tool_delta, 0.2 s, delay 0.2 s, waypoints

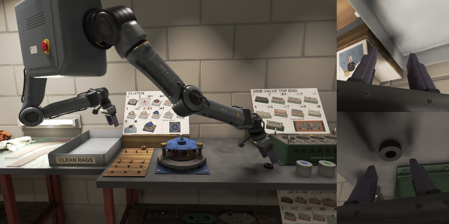R 473 377 820, 50 87 6, -12 0 99, 57. L -356 273 1141, 22 95 24, -75 0 66, 52. Base. Camera 419, 0 18 98, 100 2 0

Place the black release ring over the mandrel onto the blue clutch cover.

R510500514 L500500500 B500500501
